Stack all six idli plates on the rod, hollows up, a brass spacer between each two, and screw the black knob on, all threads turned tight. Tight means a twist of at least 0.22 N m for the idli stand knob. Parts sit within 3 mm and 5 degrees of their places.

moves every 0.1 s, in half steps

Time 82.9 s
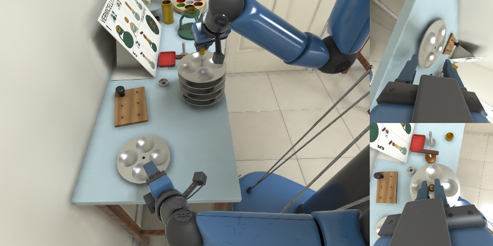C552 R512604405479580557594500535016e596592371 L475642314457553573472415546061e577591264

R500512500
R500510500
R500508500
R500510500
hold
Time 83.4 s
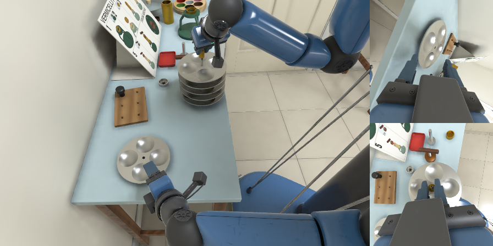C552 R512606405479580557594500535016e597592371 L475642314457553573472415546061e577591264

hold
hold
R502530500 L497514505
R502556500 L494528511
R500544500 L492526513
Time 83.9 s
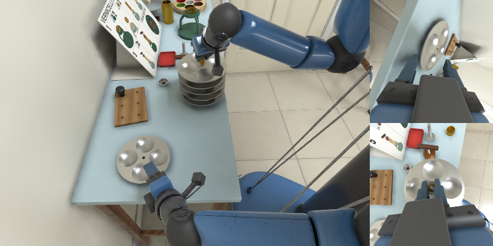C552 R512614405479580557594500535016e600592371 L474646316457553573473415546061e575591265

R498518500498500500516 L492516513
R500506500 L494508513
L494504513
L492504513
R498500500 L492502515504500501500
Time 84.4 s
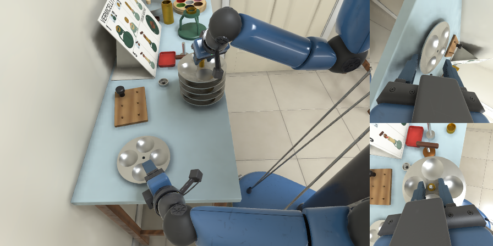C552 R512615404479580556594500535032e601591371 L473647318457553573473415546061e573590265

R498494498 L492496515515500508500
R501484492 L494488511527500514500
R508462474 L495482507533500519500
R516448461 L497480505533500519500
R512462472 L499482504533500519500
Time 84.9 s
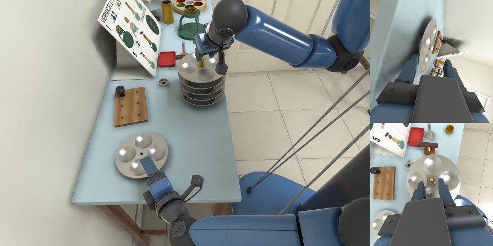C552 R514607399479580556594500535032e600592372 L471644321451526583486403522061e570590265

L497482505529500518460
L495488505518500511460
L493496509505500503460
L494498511493500497500
L496498511487500492460
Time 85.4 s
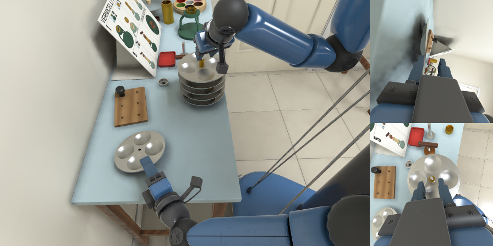C552 R514607398479580556594500535032e600592372 L469642323450518585491402515028e565589266

L498500511482500489465
L497500509482500489500
L495500507485500492500
R500500500 L495498507489500494500
L497498505493500497500
